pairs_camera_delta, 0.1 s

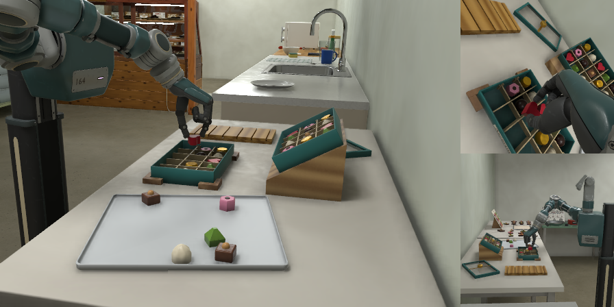R -85 -52 1108, -2 96 27, 95 -6 30, 14, tips 15 25 125, 15 64 126, 6 44 68, -10 41 61, -22 40 55. Base. Camera 352, 3 -96 -29

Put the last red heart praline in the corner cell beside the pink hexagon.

position x=-9 y=-5 z=+32 rotation rx=+0.4 ry=-9.3 rz=-2.7 grip=-14 thumb thumb_x=+0 thumb_y=+5 thumb_z=-1 index index_x=+0 index_y=-4 index_z=-1 middle middle_x=+0 middle_y=+0 middle_z=+0 ring ring_x=+0 ring_y=+0 ring_z=+0 little little_x=+0 little_y=+0 little_z=+0
